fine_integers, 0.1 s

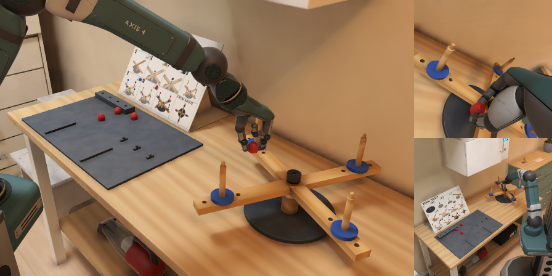R 282 -556 164, 1 0 -100, 34 -94 0, 9, tips 15 30 125, 16 63 125, 6 45 64. Base. Camera -559 -531 655, 87 9 -49, 11 -99 1
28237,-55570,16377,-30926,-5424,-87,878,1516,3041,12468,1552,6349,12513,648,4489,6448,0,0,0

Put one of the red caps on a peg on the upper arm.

24236,-59319,17767,-31088,-4340,48,0,1609,3770,12239,1637,5680,12330,646,4490,6438,0,-5,0
